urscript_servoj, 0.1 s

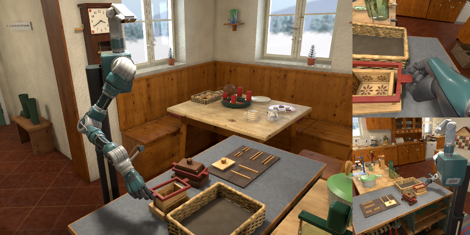R joints -39 -1 67 102 47 -41 23, 83 -572 906, 45 3 -89, 9 -100 1, 0, tips 17 45 121, 28 72 127, 5 44 118, -10 43 56, -22 42 51. Torso joints 888. Base. Camera -24 -1565 1632, 22 91 -35, 97 -25 -4
servoj([-0.6807, -0.0105, 1.1706, 1.7733, 0.8194, -0.7104, 0.3976])
rq_move(255)
set_thumb([0.017, 0.045, 0.121])
set_index([0.028, 0.072, 0.127])
set_middle([0.005, 0.044, 0.118])
set_ring([-0.010, 0.043, 0.056])
set_little([-0.022, 0.042, 0.051])
set_torso([0.888])
set_base([0.000, 0.000, 0.0000])

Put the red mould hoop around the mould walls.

servoj([-0.6795, -0.0101, 1.1675, 1.7641, 0.8232, -0.7031, 0.3917])
set_thumb([0.023, 0.076, 0.102])
set_index([0.018, 0.028, 0.107])
set_middle([0.006, 0.056, 0.126])
set_ring([-0.010, 0.042, 0.056])
set_little([-0.021, 0.042, 0.051])
